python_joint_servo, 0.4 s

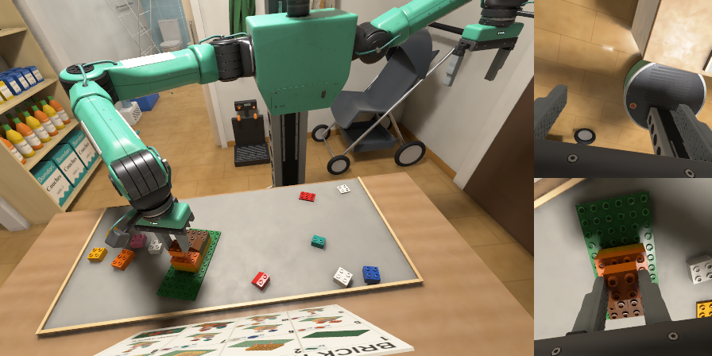R joints 97 64 -105 95 -88 80 51, 593 -428 105, 1 1 -100, -34 -94 -1, 30. L joints -7 116 25 126 -59 88 -137, 398 369 320, 0 0 -100, 0 -100 0, 110. Torso joints 613. Base. Camera 954 -251 567, -76 9 -65, 17 98 -7
right.servo_j([1.691, 1.112, -1.829, 1.660, -1.528, 1.403, 0.883])
right.gripper.move(0.030)
left.servo_j([-0.121, 2.019, 0.441, 2.193, -1.037, 1.540, -2.400])
left.gripper.move(0.110)
torso.move(0.613)
base.move(0.000, 0.000, 0.000)

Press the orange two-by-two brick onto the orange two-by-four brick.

right.servo_j([1.681, 1.105, -1.830, 1.656, -1.532, 1.392, 0.886])
right.gripper.move(0.018)
